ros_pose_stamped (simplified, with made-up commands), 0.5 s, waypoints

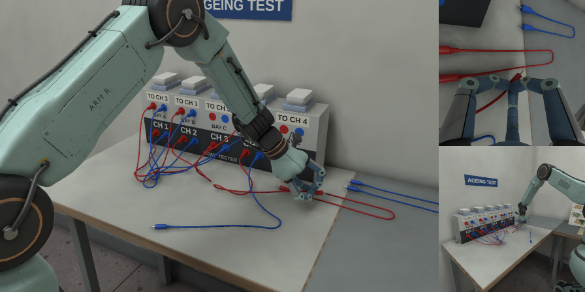R 600 -168 35, 37 -49 -79, -47 -83 30, 2, tips 0 -11 132, 5 2 129, -7 6 131. Base. Camera -153 -468 546, 71 56 -43, 61 -79 -3
pose: {position: {x: 0.6004, y: -0.1678, z: 0.0354}, orientation: {x: 0.926, y: -0.195, z: 0.244, w: 0.213}}
gripper: {position: 0.0019}
thumb: {thumb_x: 0.0000, thumb_y: -0.0115, thumb_z: 0.1322}
index: {index_x: 0.0051, index_y: 0.0021, index_z: 0.1294}
middle: {middle_x: -0.0074, middle_y: 0.0064, middle_z: 0.1312}
base: {forward: 0.0000, left: 0.0000, turn_left: 0.000}

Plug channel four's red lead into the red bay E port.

pose: {position: {x: 0.5598, y: -0.1134, z: 0.1384}, orientation: {x: 0.950, y: 0.020, z: 0.280, w: 0.136}}
gripper: {position: 0.0000}
thumb: {thumb_x: 0.0000, thumb_y: -0.0026, thumb_z: 0.1271}
index: {index_x: -0.0026, index_y: -0.0015, index_z: 0.1240}
middle: {middle_x: 0.0033, middle_y: -0.0018, middle_z: 0.1239}
base: {forward: 0.0002, left: 0.0001, turn_left: 0.000}
